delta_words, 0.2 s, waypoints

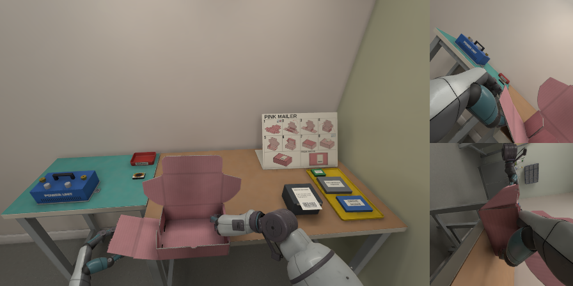R 36 656 476, -18 68 71, -98 -9 -16, 3, tips 16 48 151, 30 71 154, 5 72 153. L -325 645 388, 67 19 72, 71 13 -69, 54, tips 21 -27 154, 29 -95 155, 6 -107 154. Base. Head 9 32. Camera 687, 0 53 85, 100 0 0

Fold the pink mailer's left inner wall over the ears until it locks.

R left 1 down 20 away 2 tipaway 2 close 3t508523491i498485494m501493497 L right 14 up 18 away 6 tipnear 2 cw 5 tipleft 4 open 13t500519499i501490499m500501500 B500500500
